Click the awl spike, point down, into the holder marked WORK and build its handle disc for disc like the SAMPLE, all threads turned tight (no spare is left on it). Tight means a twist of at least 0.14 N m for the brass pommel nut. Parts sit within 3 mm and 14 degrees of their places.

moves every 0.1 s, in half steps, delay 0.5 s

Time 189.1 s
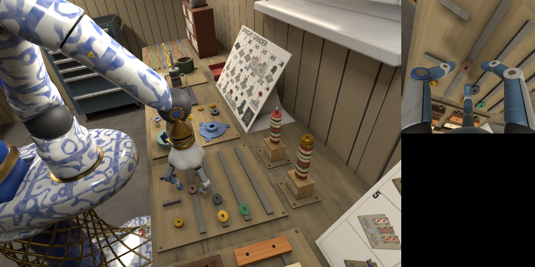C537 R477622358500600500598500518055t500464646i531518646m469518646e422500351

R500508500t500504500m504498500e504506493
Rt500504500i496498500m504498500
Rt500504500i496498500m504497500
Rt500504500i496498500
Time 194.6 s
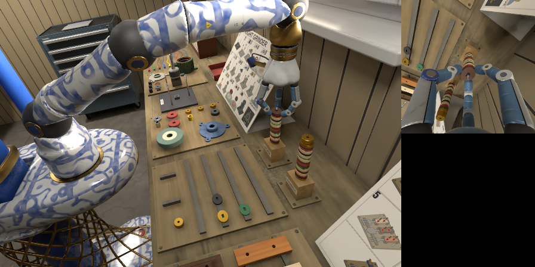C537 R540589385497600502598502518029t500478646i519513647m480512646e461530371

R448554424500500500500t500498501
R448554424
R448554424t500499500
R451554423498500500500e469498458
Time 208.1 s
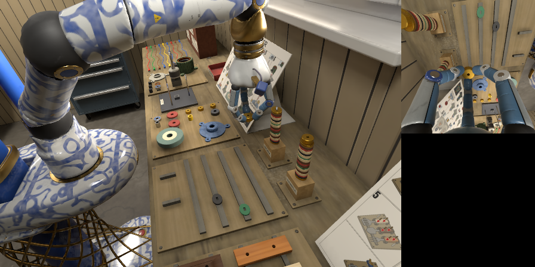C537 R520578372499600500409499541019t500483646i515509646m484509646e442519344

R518502510m508495496
R507500504t500508497i490495496m509494496
Ri490494495m510494495
hold
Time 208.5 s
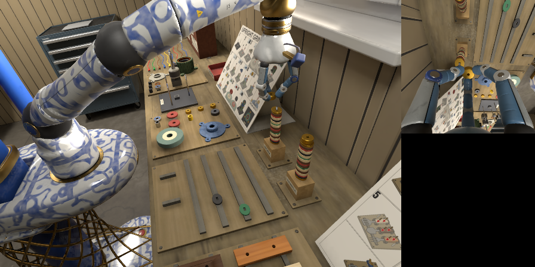C537 R536574383499600501404499528020t500483646i516509646m484509646e458529363

Rm510495495
Rt500507497i492495496m509495496
Rt500506497m508496496
Ri493496497m507496497
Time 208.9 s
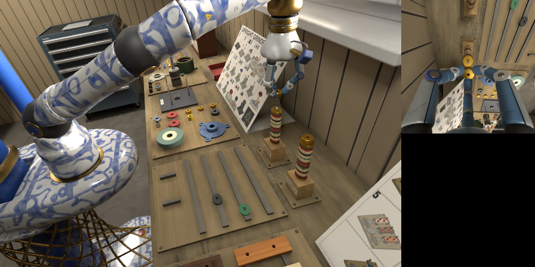C537 R540575386500600500404500527020t500483646i515509646m484509646e463534372

R500500498500498500500t500505498
R500506498500488500500
R500514500500478500500t500506497i492495496m508495496
R500522498500470500500
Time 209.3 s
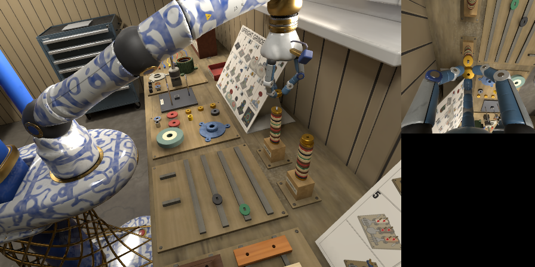C537 R540574386500600500404500528020t500483646i516509646m484509646e463534372

R500526498500468500500i493496496m507496496
R500524498500478500500
R500520500500490500500t500508497i490495495m510495496
R500514502t500510496i487493494m512493494
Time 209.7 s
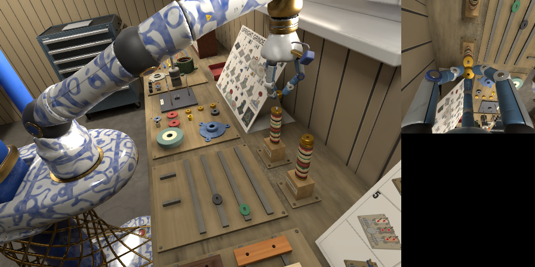C537 R540576385500600500402500521020t500483647i516509646m484509646e463534371

R500510500t500512495i485492492m514492493
R500508500t500511495i486492493
R500506500t500510495i488492493m512493493
R500504500t500508496i489493494m511493494
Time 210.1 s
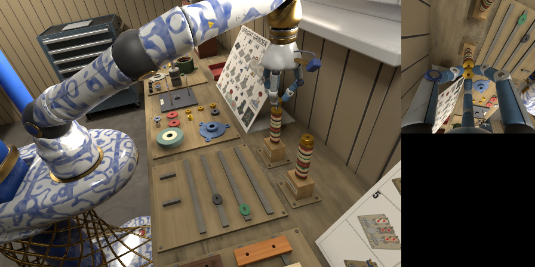C537 R540581385500600499400500503020t500483646i516509646m484509646e463535368

R498502500502504499500i490494495m510494495
R500502500500522500500e499506494
R500500498500546500500
R500498498500576500500i489494495
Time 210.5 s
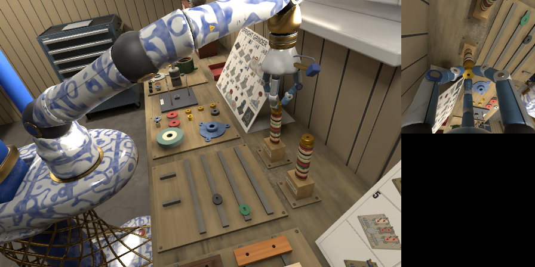C537 R540583385500600499400500502019t500484646i515509646m484509646e463535367

R499498498500600500500
R498500500500608502500t500509496i488494494m511493494
R498500500500610502500
R500498500498610501500
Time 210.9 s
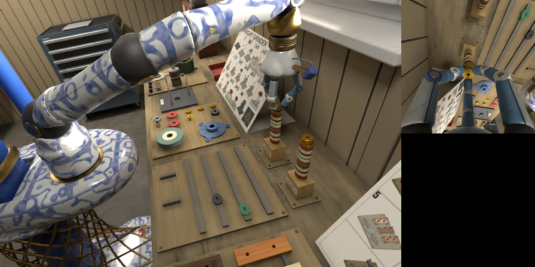C537 R540584385500600500401500514019t500483646i516509646m484509646e463536366

R499498498498612500500e502496500
R499500498500610500500
R499500498500610500500
R498500500500610502500
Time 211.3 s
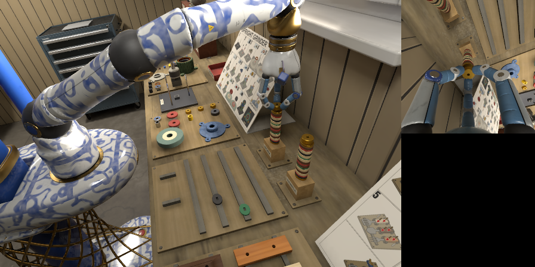C537 R540584385500600500436500577019t500483646i516509646m484509646e462534366

R498500500500612502500t500508497m510492495
R498500500500612502500
R498500500498610500500
R500500500498610500500i489495495m509493496e497494503
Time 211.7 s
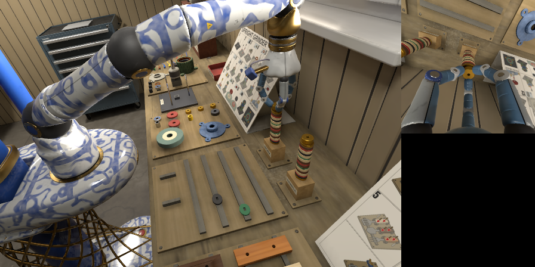C537 R540584385500600500514500599019t500484646i516509646m485510646e461533367

R500500500500610500500t500507497i490495495m508494496
R500500500500610502500t500506497i491496496m507494496
R500500500500610502500t500505498i492497497m506495497
R500500500500610500500i492497497m505495497
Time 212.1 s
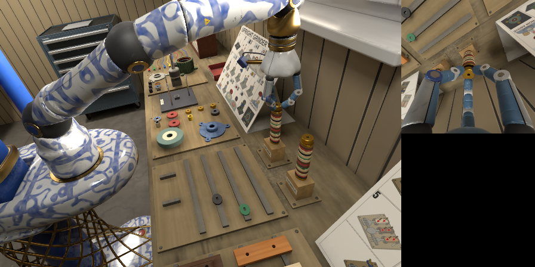C537 R540584385500600500584500555019t500484646i516509646m484509646e461531369

R500500500498610500500
R500500500498610500500e499494504
R500500500500610500500
R500502500500610500500t500505498i493497497
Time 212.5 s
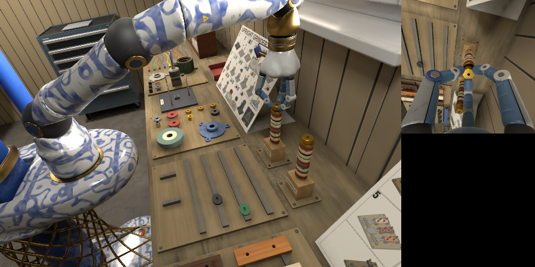C537 R540584385500600500597500475020t500483646i516509646m484509646e460530370

R500502500500612502500m505496498
R500500500500610502500
R500500500498610500500
R500500500498610500500
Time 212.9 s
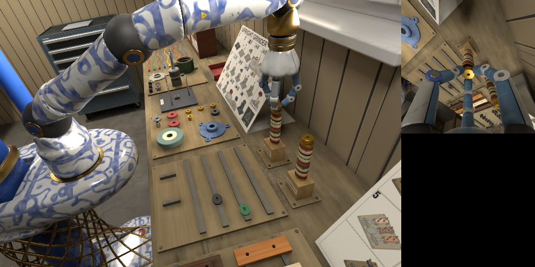C537 R540584385500600500546500411020t500483647i516509646m484509646e460528372

R500502500500608502500e500502508
R500502500500586502500t500505498
R500500500498562500500i494498498
R500500500498534500500
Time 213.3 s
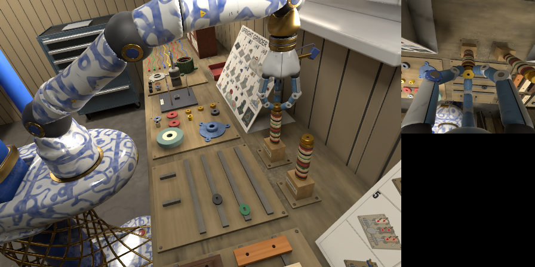C537 R540584385500600500465500406020t500483647i516509646m484509646e460527375

Rt500504498
Rm504497498
hold
R500502500500500500500t500503498i496498498m503498498
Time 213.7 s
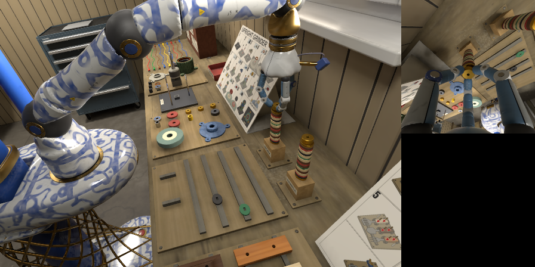C537 R540584385500600500412500452020t500483647i516509646m484509646e460527377

R500500500t500501500i499499500m501499500
R500498500500496500500t500499500i501500500m499500500
R500498500500476500500t500499500i501501500m499501500
R499498498500452500500t500498500i502501500m498501500
R499498498502424500500t500498500i502501500
R500498500502400500500t500495500i504502500m496503500
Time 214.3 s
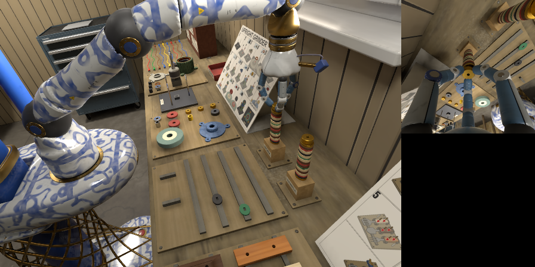C537 R540584385500600500408500461020t500483646i516509646m484509646e460527378

R500500500500390498500t500495500m497502500e502504482
R500500500500388498500t500496500
R500498500502390500500t500499500
R500498500502388500500
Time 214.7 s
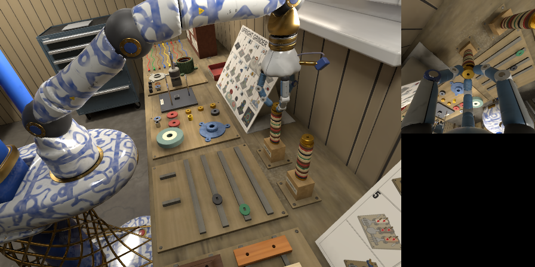C537 R540584385500600499417500445024t500481647i517510646m482510646e460527377

R500500500502388499500
R498500500500388500500
R500500500500388500500
R502500500502390500500
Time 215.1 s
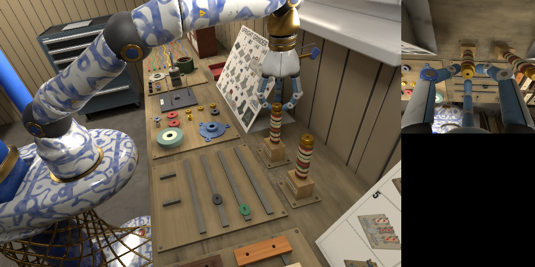C537 R540584385500600500481500402033t500475647i521512646m479512647e460527374

R500500500502390500500e503510488
R500500500500388498500
R500500500500388498500
R500498500500388500500
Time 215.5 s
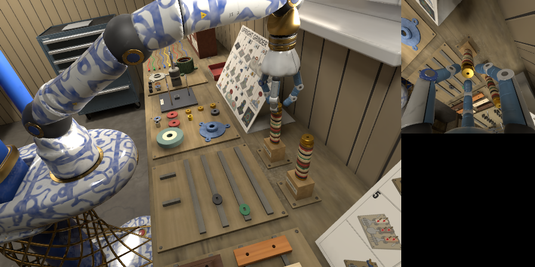C537 R540584385500600500561500421033t500475647i521512646m479512647e460528373

R500500500500390500500
R500500502502388500500
R498498500500388500500e505512489
R500500500500390500500
